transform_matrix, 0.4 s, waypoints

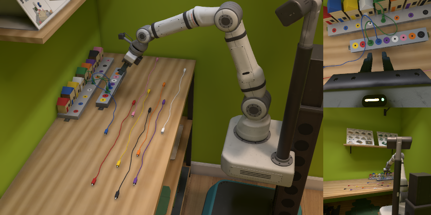R 676 -29 131, 52 5 -85, 1 -100 -6, 25. Base. Camera 44 1519 1080, 23 -79 -57, -96 -27 -1
matrix: 0.852 0.009 0.524 0.676 -0.022 -0.998 0.053 -0.029 0.523 -0.057 -0.850 0.131; gripper: 0.025
base: 0.000 0.000 0.000

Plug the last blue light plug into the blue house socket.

matrix: 0.897 -0.392 0.205 0.650 -0.432 -0.874 0.221 0.048 0.092 -0.287 -0.954 0.162
